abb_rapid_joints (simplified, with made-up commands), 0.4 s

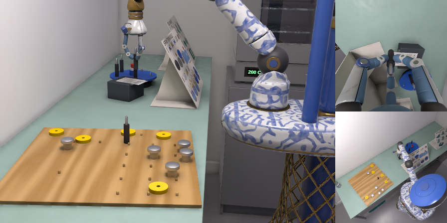R joints 4 36 -18 67 11 79 27, 593 -131 210, 0 1 -100, 68 -74 -1, 13, tips 0 -15 146, 12 7 146, -13 7 146. Torso joints 583. Base. Camera 260 1512 530, 11 -94 -32, -99 -13 2
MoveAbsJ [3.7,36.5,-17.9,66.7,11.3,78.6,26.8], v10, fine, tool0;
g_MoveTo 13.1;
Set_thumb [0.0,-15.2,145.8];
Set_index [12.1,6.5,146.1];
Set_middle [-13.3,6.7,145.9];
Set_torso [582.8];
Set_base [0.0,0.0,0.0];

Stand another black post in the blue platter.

MoveAbsJ [15.2,46.2,-18.1,48.3,13.4,86.9,21.0], v300, fine, tool0;
g_MoveTo 0.0;
Set_thumb [0.0,-3.9,139.7];
Set_index [-3.5,-2.1,136.4];
Set_middle [1.0,-2.0,137.0];
